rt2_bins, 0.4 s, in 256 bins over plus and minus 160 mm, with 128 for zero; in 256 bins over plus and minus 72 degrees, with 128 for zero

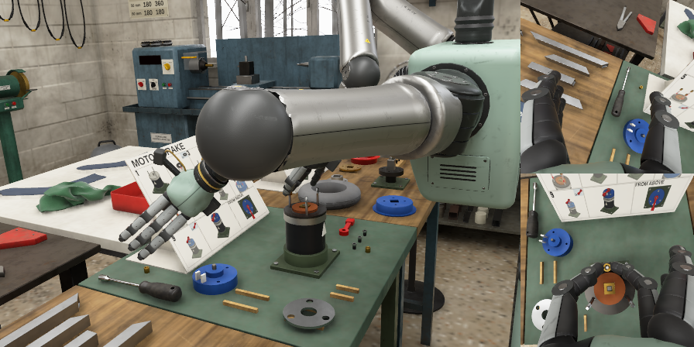R 426 1 184, 57 0 -82, 0 -100 0, 8, tips 0 -14 145, 23 91 138, 0 12 147, -23 90 139. L 553 338 204, 77 16 -62, 29 -95 12, 126, tips 0 76 145, 23 -74 147, 0 -74 147, -23 -74 147. Base. Camera -50 987 543, 47 -84 -28, -88 -48 -5

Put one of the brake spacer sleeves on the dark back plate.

0 128 128 102 128 128 128 255 128 128 128 128 128 128 128 128 128 128 128 128 128 128 128 128 128 128 0 128 128 128 128 128 128 128 128 128 128 128 128 128 128 128
